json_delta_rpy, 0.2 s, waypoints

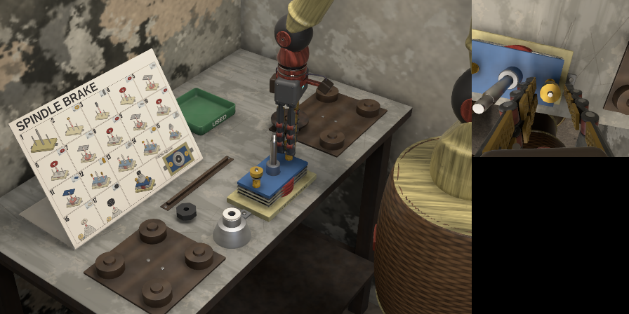R 422 -172 108, 0 0 -100, -17 -99 0, 40. Base. Camera 223 1225 1072, 19 -79 -58, -97 -22 -1

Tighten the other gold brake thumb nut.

{"arm": {"position": {"x": 0.1, "y": -0.2, "z": -0.7}, "rotation": {"roll": 0.0, "pitch": 0.2, "yaw": 0.4}, "grip": 0.13}}
